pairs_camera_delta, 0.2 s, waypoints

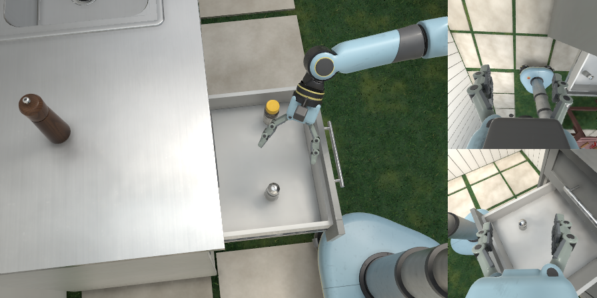R 151 12 1053, -28 88 39, -93 -35 13, 104. L -22 500 707, 1 33 94, -11 -94 33, 104. Camera 1853, -1 -33 -94

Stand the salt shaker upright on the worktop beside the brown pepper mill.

R: position x=+0 y=+9 z=+26 | L: position x=+0 y=+9 z=+26 rotation rx=+0.0 ry=+0.1 rz=+0.0 grip=+1
